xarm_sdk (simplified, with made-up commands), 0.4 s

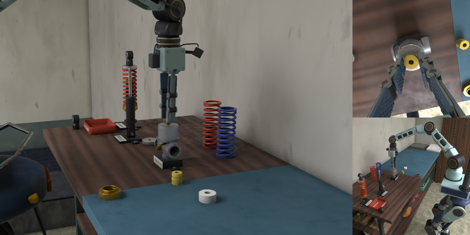R 626 -2 147, 0 0 -100, 1 -100 0, 26. Base. Camera 173 -1177 441, 37 90 -24, 93 -37 1
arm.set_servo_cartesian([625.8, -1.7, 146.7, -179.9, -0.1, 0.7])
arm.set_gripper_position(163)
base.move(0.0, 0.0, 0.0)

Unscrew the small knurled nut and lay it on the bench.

arm.set_servo_cartesian([625.9, -1.7, 146.7, -180.1, -0.4, 0.8])
arm.set_gripper_position(232)
